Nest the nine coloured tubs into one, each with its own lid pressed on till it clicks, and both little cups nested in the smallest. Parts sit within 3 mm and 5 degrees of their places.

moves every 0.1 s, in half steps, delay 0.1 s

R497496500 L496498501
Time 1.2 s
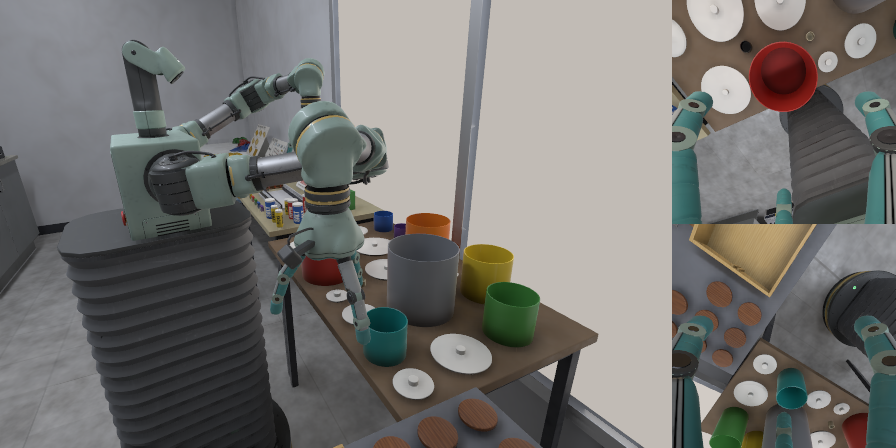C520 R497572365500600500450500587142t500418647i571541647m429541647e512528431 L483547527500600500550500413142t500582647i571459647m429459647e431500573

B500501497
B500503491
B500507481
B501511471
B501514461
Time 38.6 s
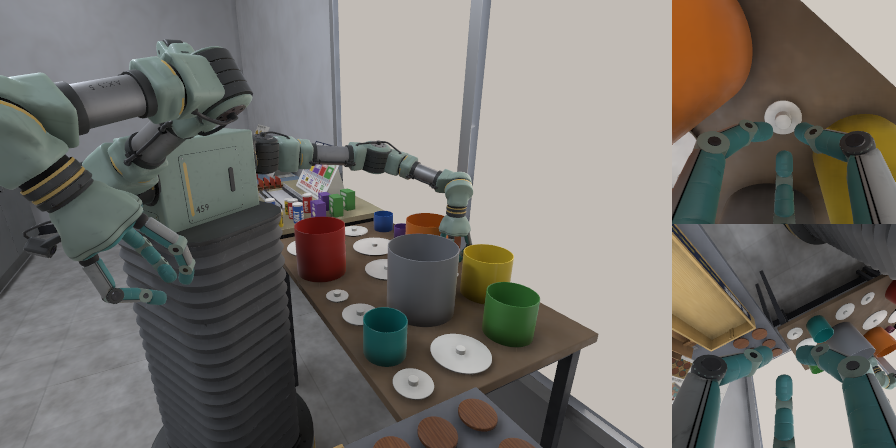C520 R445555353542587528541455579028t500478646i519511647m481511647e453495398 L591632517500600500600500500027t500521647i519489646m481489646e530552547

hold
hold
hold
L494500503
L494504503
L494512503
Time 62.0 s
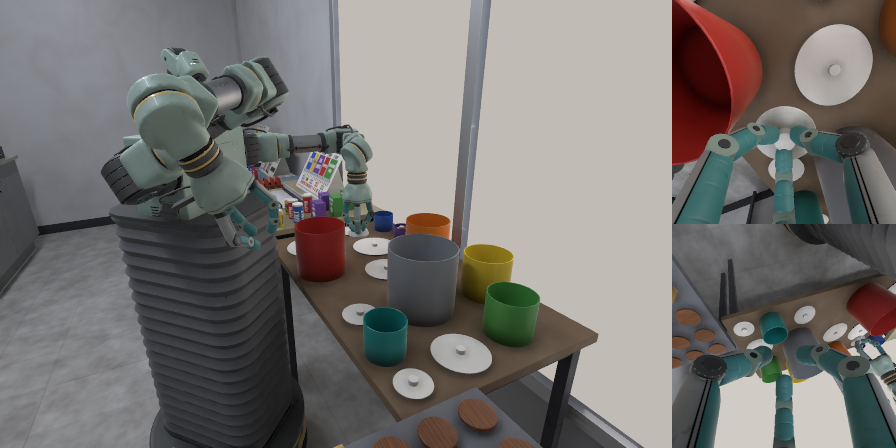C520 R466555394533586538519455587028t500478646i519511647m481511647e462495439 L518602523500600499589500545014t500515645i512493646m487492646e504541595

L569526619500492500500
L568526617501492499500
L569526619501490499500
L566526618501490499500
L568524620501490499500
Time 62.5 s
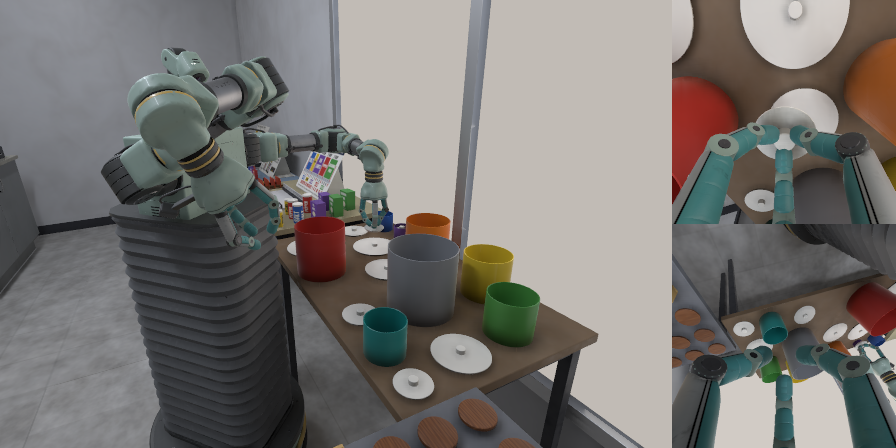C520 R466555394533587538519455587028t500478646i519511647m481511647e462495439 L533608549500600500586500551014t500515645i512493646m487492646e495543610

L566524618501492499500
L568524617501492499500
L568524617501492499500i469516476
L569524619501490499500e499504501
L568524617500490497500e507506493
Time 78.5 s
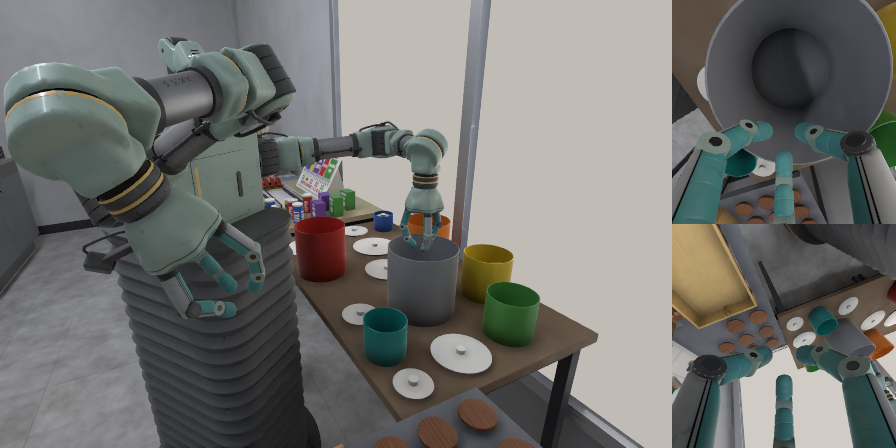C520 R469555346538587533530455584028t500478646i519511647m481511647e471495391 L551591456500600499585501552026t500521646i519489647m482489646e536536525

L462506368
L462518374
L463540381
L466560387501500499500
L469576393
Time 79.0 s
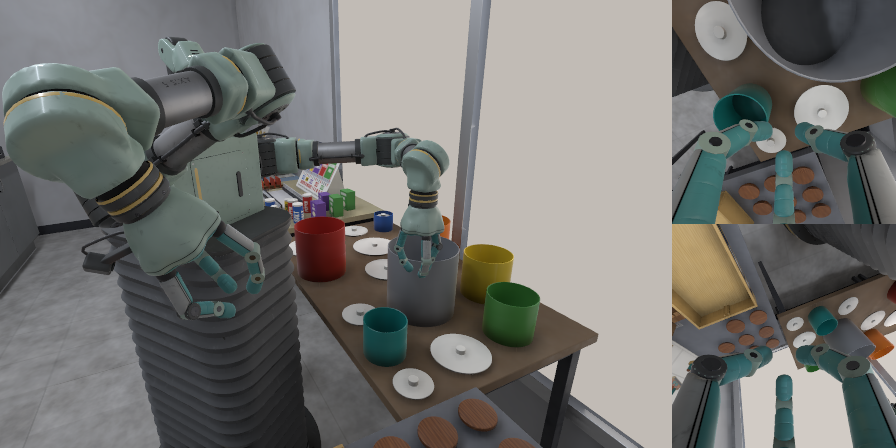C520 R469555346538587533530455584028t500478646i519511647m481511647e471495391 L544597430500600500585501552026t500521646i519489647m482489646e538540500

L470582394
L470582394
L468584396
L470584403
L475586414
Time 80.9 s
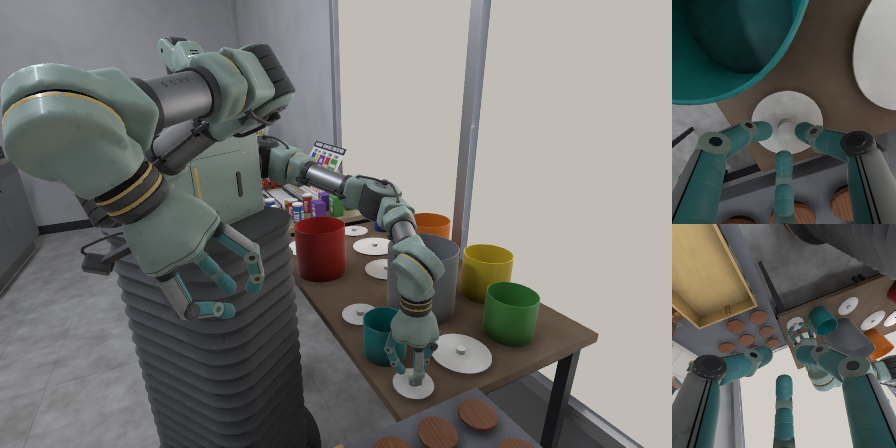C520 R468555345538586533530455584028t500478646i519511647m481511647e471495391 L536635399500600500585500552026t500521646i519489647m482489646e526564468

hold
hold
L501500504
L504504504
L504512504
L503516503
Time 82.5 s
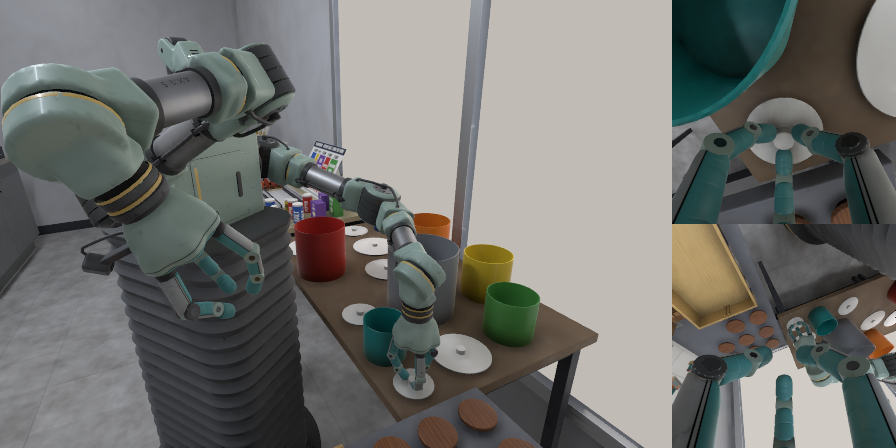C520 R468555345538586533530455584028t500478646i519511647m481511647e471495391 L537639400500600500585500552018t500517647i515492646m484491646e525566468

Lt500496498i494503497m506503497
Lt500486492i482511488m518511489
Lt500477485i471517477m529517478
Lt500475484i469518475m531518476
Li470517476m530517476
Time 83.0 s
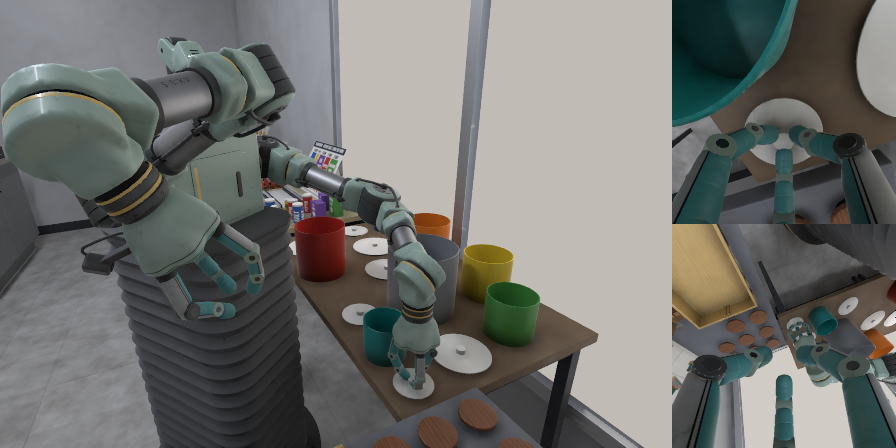C520 R469555345538586533530455584028t500478646i519511647m481511647e471495391 L537639400500600500585500552014t500514646i513492645m486492645e525566468

hold
Li470518476
Lm530517477
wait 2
L497474503
L497448503
L500410503
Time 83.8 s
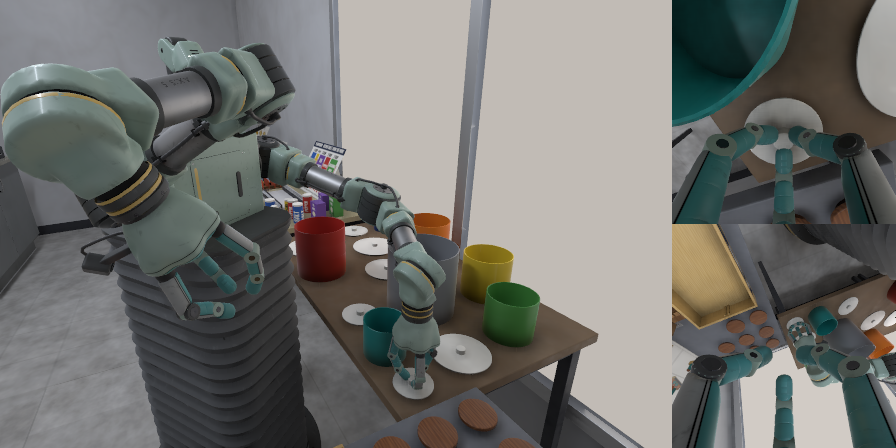C520 R469555345538586533530455584028t500478646i519511647m481511647e471495391 L537638400500600500585500552014t500514645i513492645m486492645e526564468

L500386506
L505378520
L510382537
L520388560
L524392573
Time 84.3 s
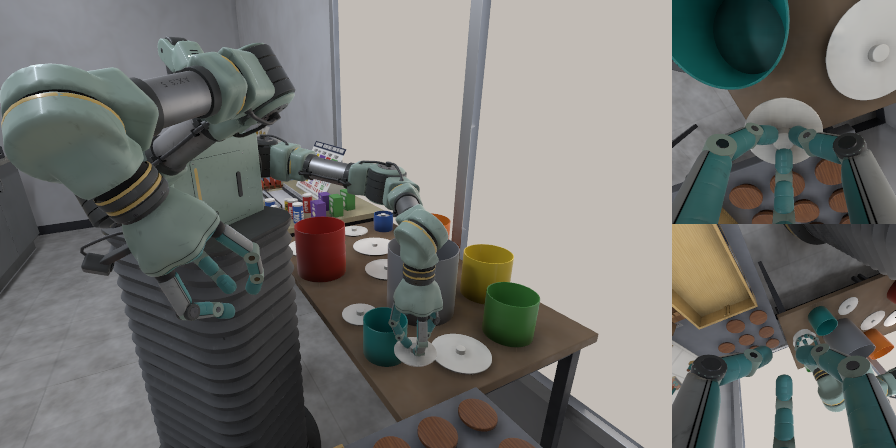C520 R468555345538586533530455584028t500478646i519511647m481511647e471495391 L538615403500600500585500552014t500514645i513492645m486492645e531549475

L528394583
L527396584
L525404580
L521414570e510452561
L516434553e505464544
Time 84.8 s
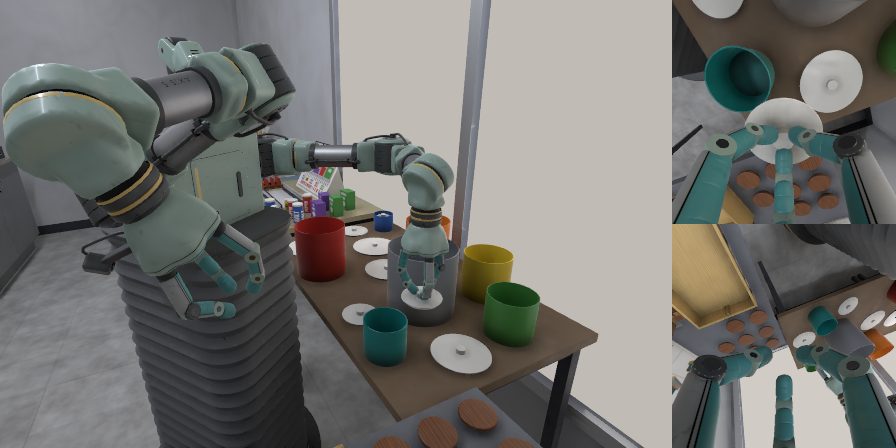C520 R469555346538586533530455584028t500478646i519511647m481511647e471495391 L544594420500600500585500552014t500514645i513492645m486492645e536535491

L510452537e503480527
L505472520e501490510
Le500496503
hold
hold
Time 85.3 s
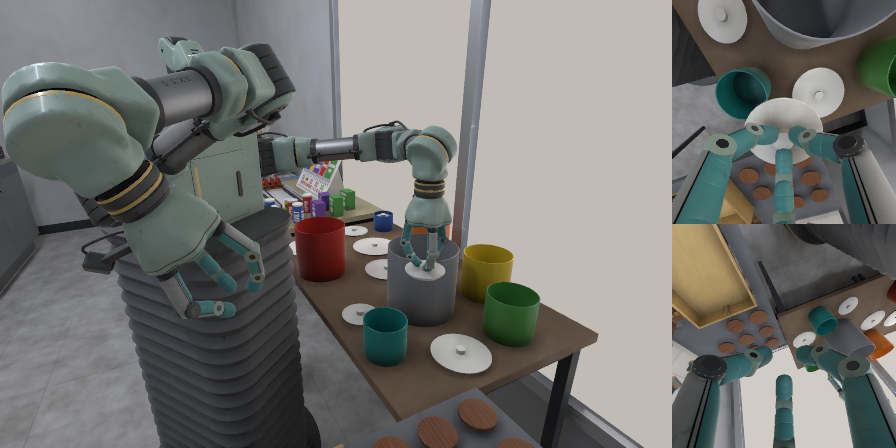C520 R469555346538586533530455584028t500478646i519511647m481511647e471495391 L546586426500600500585500552014t500514645i513492645m486492645e537533495

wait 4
L497498500
hold
hold
B497503504
B489511516
Lm530516477 B478522532
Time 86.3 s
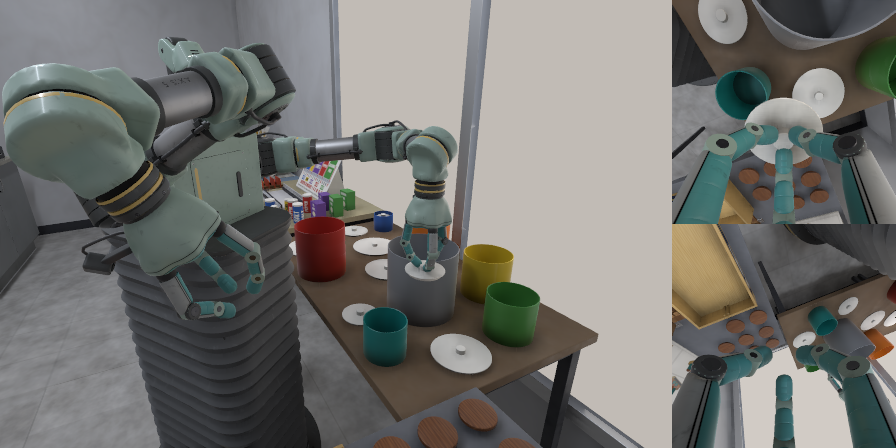C520 R469555346537586534529454584028t500478646i519511647m481511647e471495395 L546587427500600501585500553014t500514645i513492645m486492645e535532500

L495494515 B468532546
B461538555
B459541558
B461538555
B468532546
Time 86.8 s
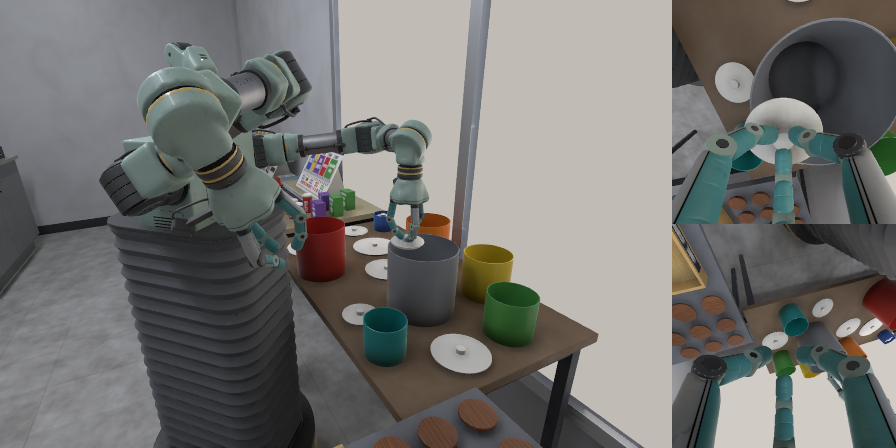C520 R481554385531587539514455588028t500478646i519511647m481511647e475495432 L542586478500600499574500567014t500514645i513492645m486492645e518532548

B478522532
B490510516
hold
hold
hold
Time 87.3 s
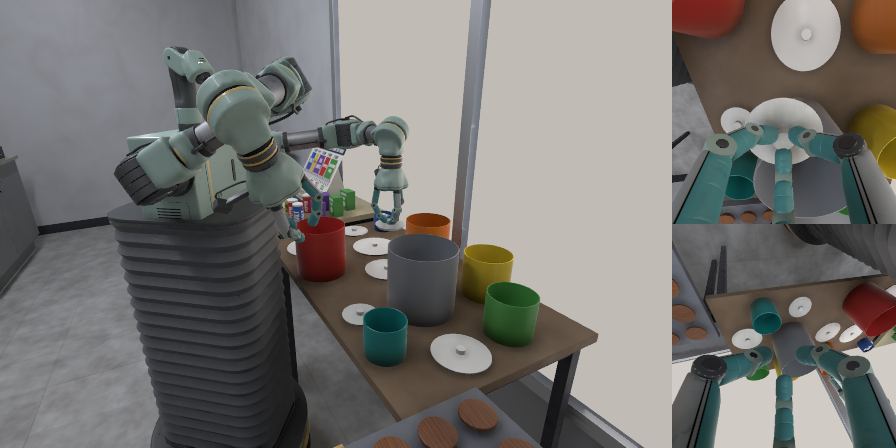C520 R484555398527587542507455589028t500478646i519511647m481511647e475496442 L538587496500600500569500573014t500514645i513492645m486492645e511533560

hold
hold
hold
hold
hold
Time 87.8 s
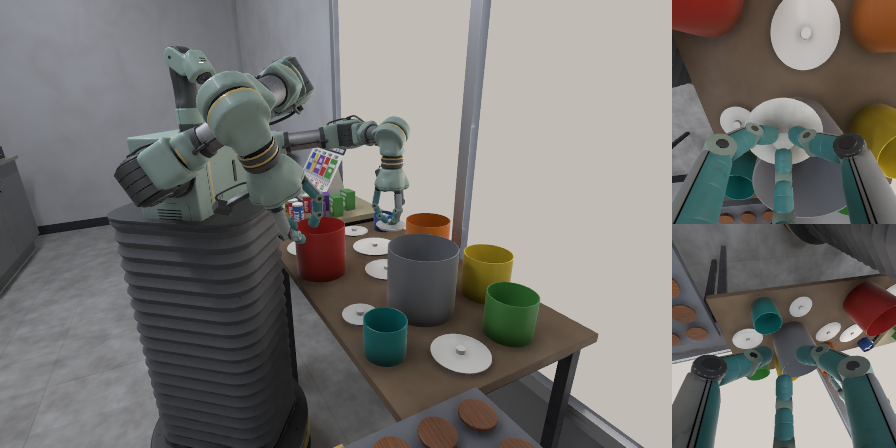C520 R484554400528587542507455589028t500478646i519511647m481511647e474495444 L538586497500600500569500573014t500514645i513492645m486492645e511532561

L501502521
R497498500 L502506552t500477486i470519475
L504512592
L506518618
L508520632
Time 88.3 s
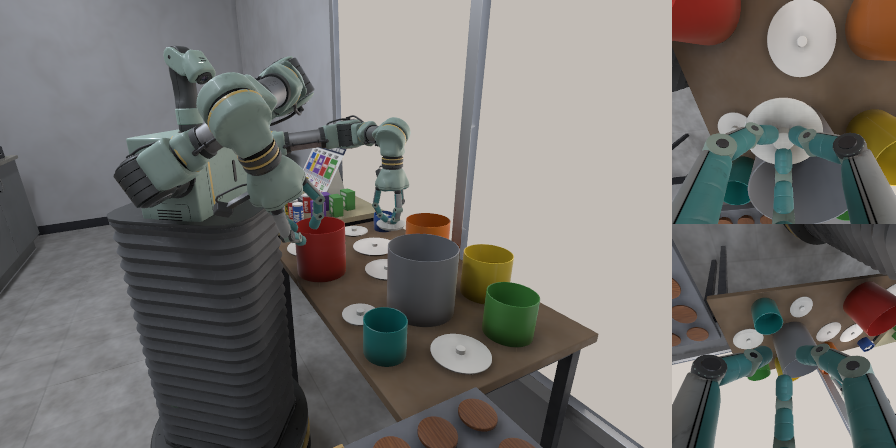C520 R484555399528586542507455589028t500478646i519511647m481511647e474495443 L539588505500600500569500573014t500514645i513493645m487492645e509534572

L509522633
L509522633
L508522635500500500500
L508522635
L508522635
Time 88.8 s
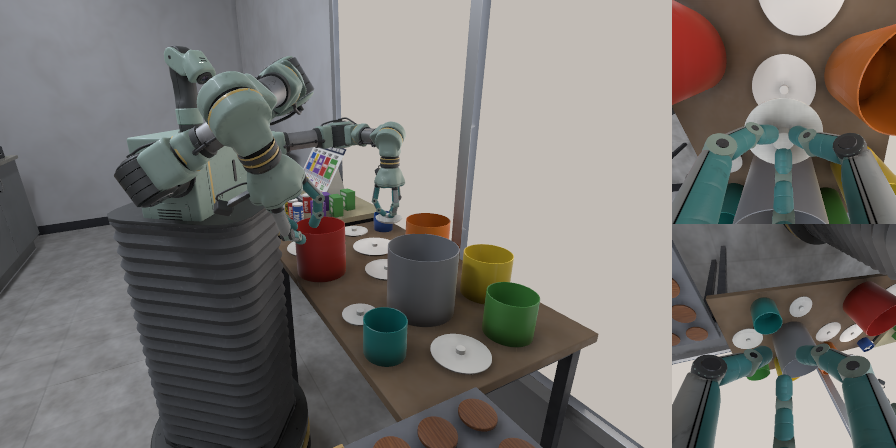C520 R484555399528586542507455589028t500478646i519511647m481511647e474495443 L541593534500600500569500572014t500514645i513493645m487492645e500536595

L508522635500500500500
L509522636
L509522636
L509522633
L509522633
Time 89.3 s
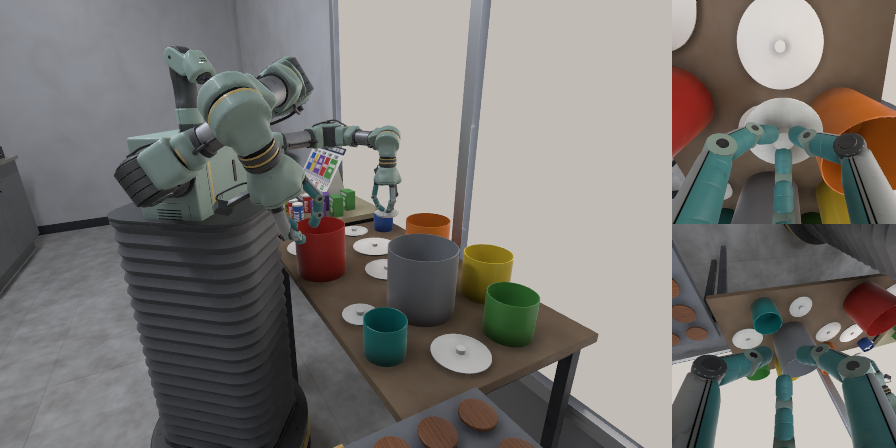C520 R484554399528587542507455589028t500478646i519511647m481511647e475495443 L544599563500600499569501572014t500514645i513493645m487492645e489539611

L508520632
L509522633
L508522635
L508522635500500500500
L508520635
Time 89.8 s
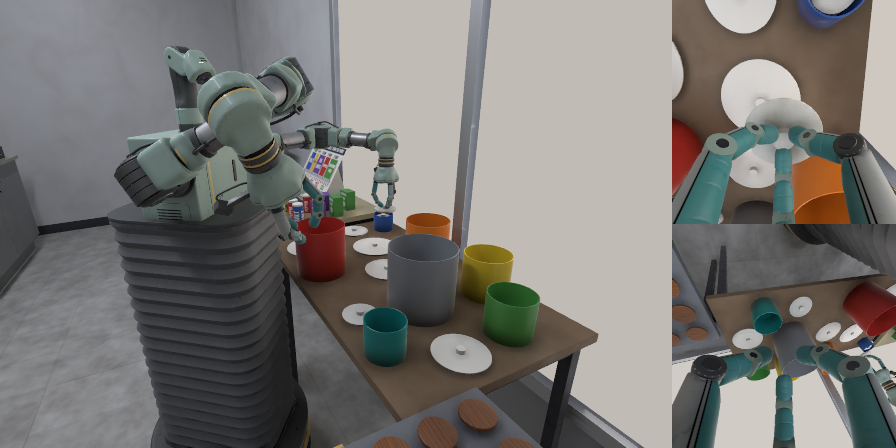C520 R484555399528587542507455589028t500478646i519511647m481511647e475495443 L546604591500600499569501572014t500514645i513493645m487492645e480541619

L509520633
L508520632
L507518622i469517475
L506516609500500497500
L504512584
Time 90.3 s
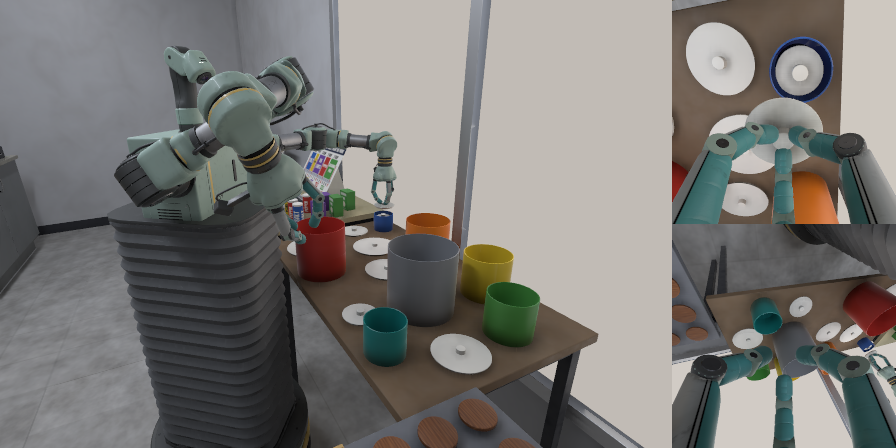C520 R484555399528587542507455589028t500478646i519511647m481511647e475495443 L548609619499600498569502572014t500514645i513492645m487492645e478543621

L502508558
L500502530
hold
L497496503
hold
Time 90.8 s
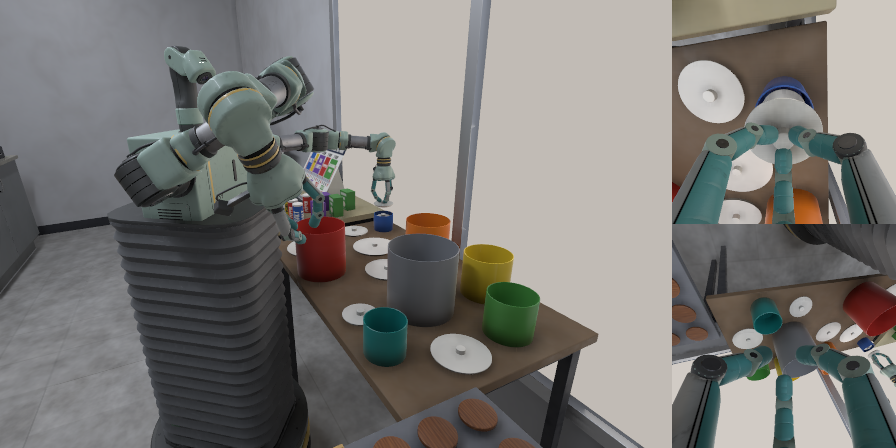C520 R484555399528587542507455589028t500478646i519511647m481511647e475495443 L549611629500600498569501572014t500514645i513492645m487492645e479544620

hold
hold
hold
L497496497
L497494497
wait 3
L497500497499500501500
L497508497
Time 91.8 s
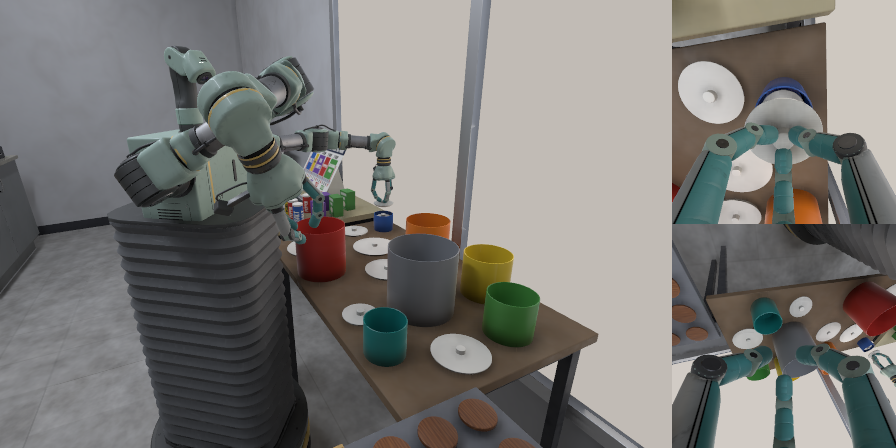C520 R484555399528587542507455589028t500478646i519511647m481511647e475495443 L549611629500600498569501572014t500514645i513492645m487492645e479544620

L497522497
L497536500
L497538500
L497534500
L496526498
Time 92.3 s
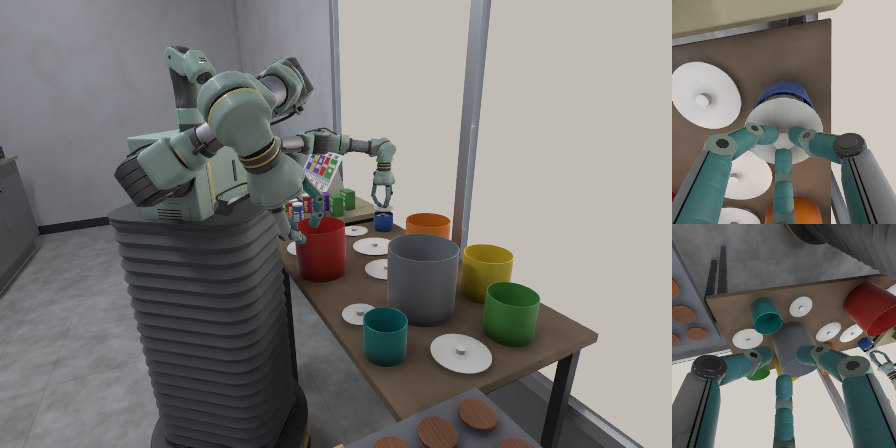C520 R484555399528587542507455589028t500478646i519511647m481511647e475495443 L549618629500600497569502572014t500514645i513492645m487492645e480547619

L496520498
L497514497
L497512497
L497510497
L496510498
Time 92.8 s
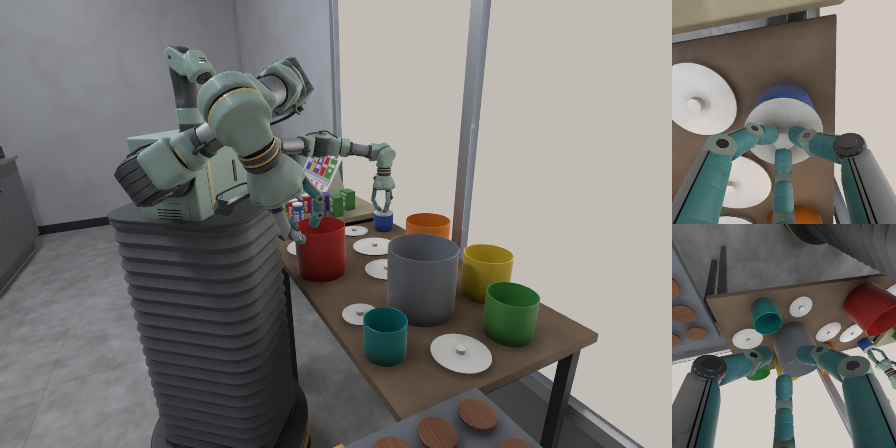C520 R484555399528587542507455589028t500478646i519511647m481511647e475495443 L549622629500600498569502572014t500514645i513492645m487492645e481549618

L496512498
L496514498
L496518498
L496520498
L496520498
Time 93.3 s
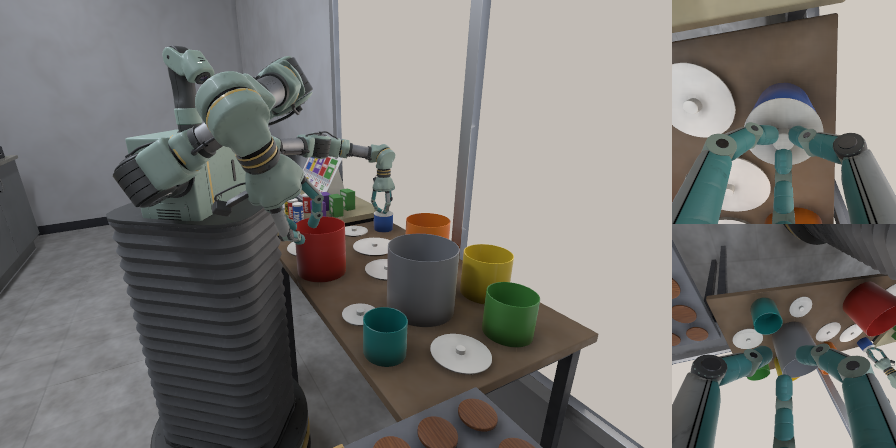C520 R484555399528586542507455589028t500478646i519511647m481511647e475495443 L549623629501600498569501573013t500514645i513492645m487492645e481550618

Lt500476485i470517477m529518477
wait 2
L496504498
L496490498
L496474498
L496458496
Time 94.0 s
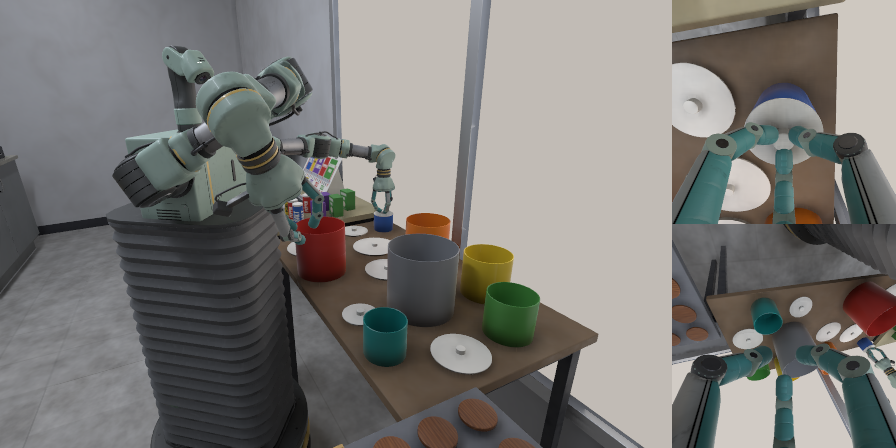C520 R484555399528587542507455589028t500478646i519511647m481511647e475496443 L549623629500600498569502572013t500514645i513492645m486492645e481549618

L493446490
L494440481
L491442473
L493444469
L493446463
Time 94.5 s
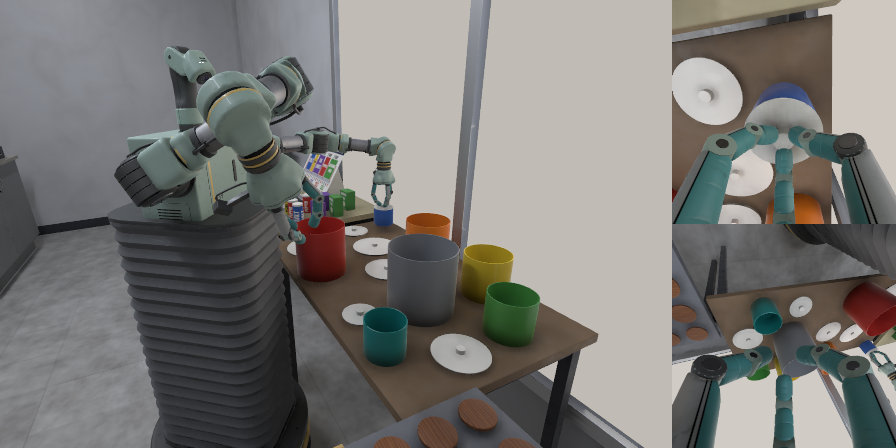C520 R484554399528586542507455589028t500478646i519511647m481511647e474495443 L549613626500600498569502572013t500514645i513492645m486492645e478544621

L493444460
L492444459
L492442459
L492442459
L493442457
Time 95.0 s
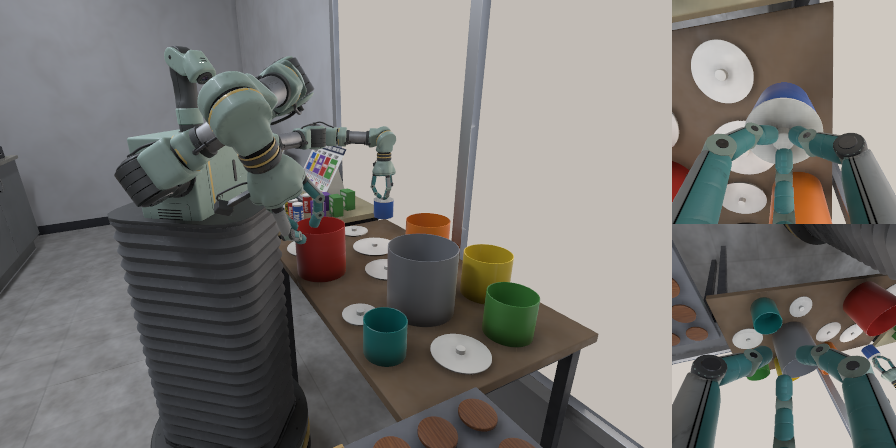C520 R484555399528587542507455589028t500478646i519511647m481511647e475495443 L548602619500600498569502572013t500514645i513492645m486492645e477540622

L493444457
L493444457499500501500
L493442457
L490440457
L490440457
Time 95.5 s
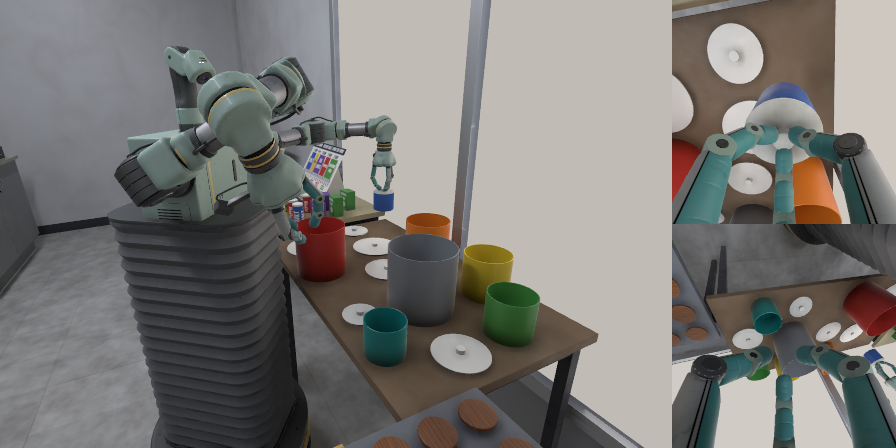C520 R484555399528587542507455589028t500478646i519511647m481511647e475495443 L547592611500600497569502572013t500514645i513492645m486492645e477536622

L492442459
L493450463
L494458470
L495472480
Li470518475m529517477
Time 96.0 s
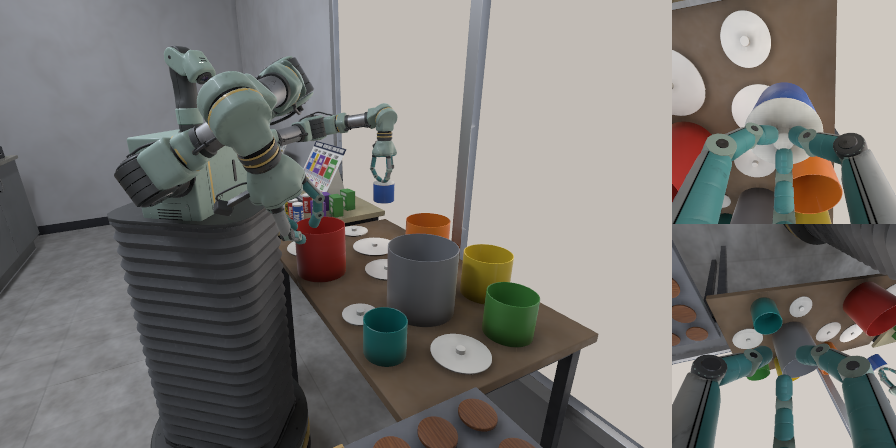C520 R484555399528587542507455589028t500478646i519511647m481511647e475495443 L546581603499600497569502572013t500514645i513492645m486492645e478532621

hold
hold
B500499499
B505493489
B512482472
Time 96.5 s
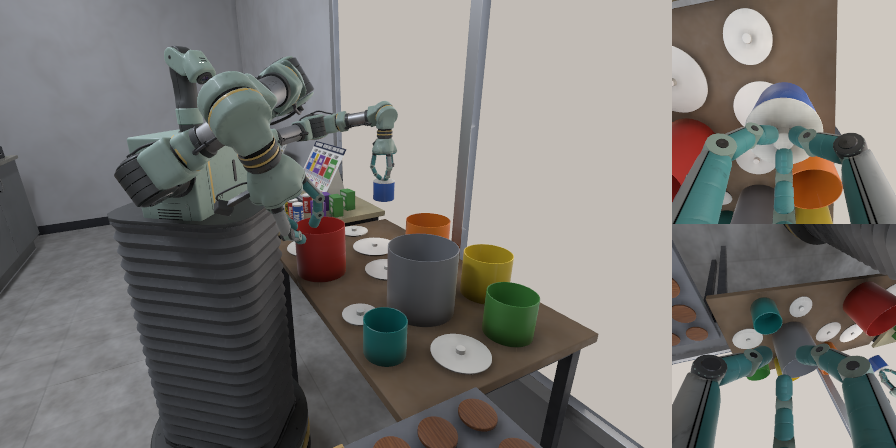C520 R484554399528587542507455589028t500478646i519511647m481511647e474495441 L546580601499600497569503572013t500514645i513492645m486492645e480531619

B518472458
B519470456
B515477466
B507489483
hold
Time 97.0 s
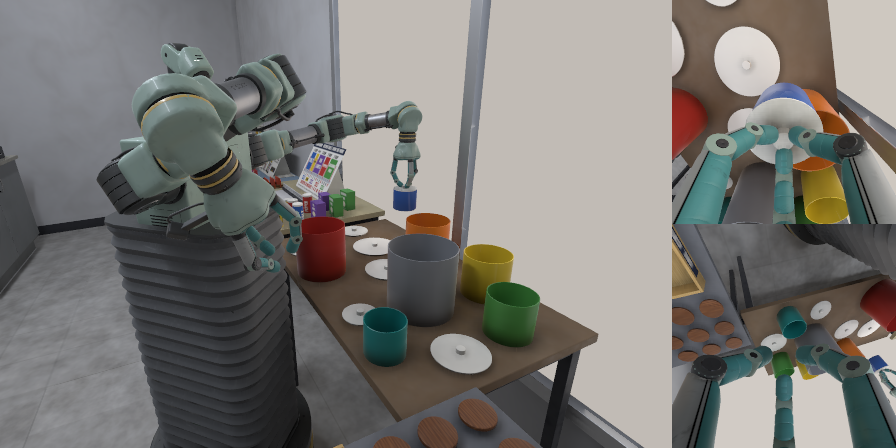C520 R476557371532586539519453587028t500478646i519511647m481511647e471495419 L563579564498600499578502563013t500514645i513492645m486492645e498531594

hold
hold
hold
hold
hold
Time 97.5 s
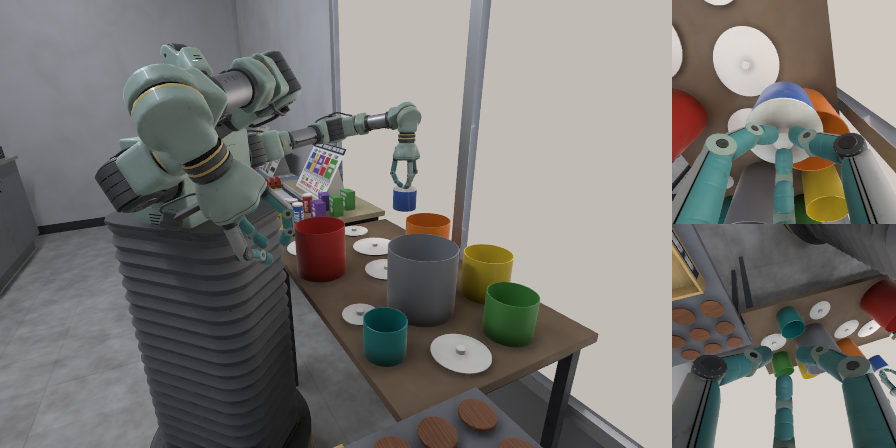C520 R475554376533587537518455588028t500478646i519511647m481511647e471496420 L562580569499600497578503563013t500514645i513492645m486492645e498531595

hold
hold
hold
hold
hold
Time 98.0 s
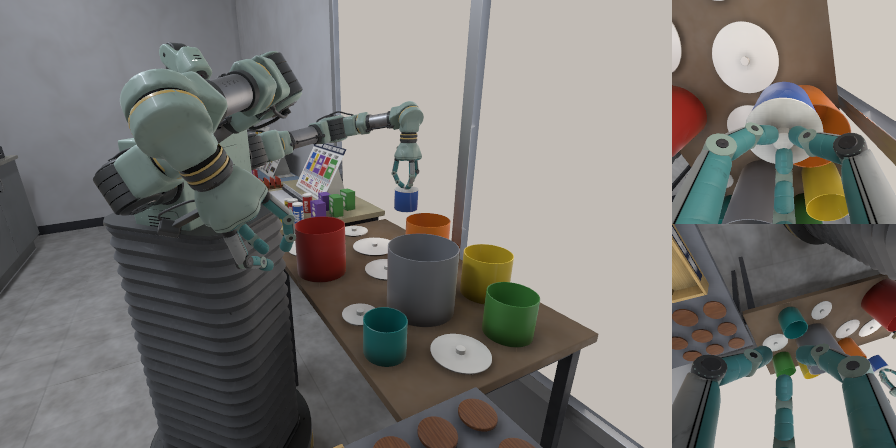C520 R474554376533587538518455587028t500478646i519511647m481511647e471495420 L562580569499600497578503563013t500514645i513492645m486492645e497531595

R497500494 L497496494
hold
hold
hold
hold
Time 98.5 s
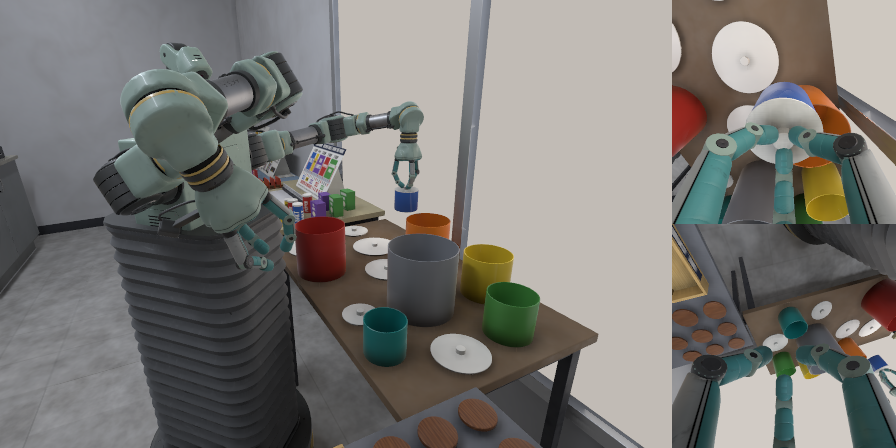C520 R475554375533587538518455587028t500478646i519511647m481511647e471495420 L562580568499600497578503563013t500514645i513492645m486492645e497531595

hold
hold
L494492479
L486490458
L477484426
